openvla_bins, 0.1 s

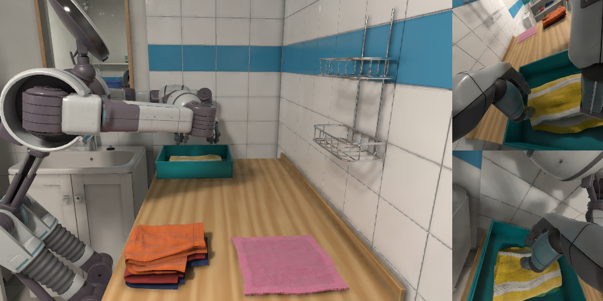R -246 -56 1712, -1 97 25, 30 -24 92, 36, tips 21 30 153, 29 86 155, 6 86 154. L -85 -60 1734, 1 97 23, -44 -20 87, 36, tips 21 -30 153, 30 -86 154, 5 -86 154. Base. Camera 543, 1 -96 -26

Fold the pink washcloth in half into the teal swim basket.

130 126 119 129 131 128 77 128 128 128 128 128 128 128 128 128 131 126 121 128 125 127 79 128 128 128 128 128 128 128 128 128 128 128 128
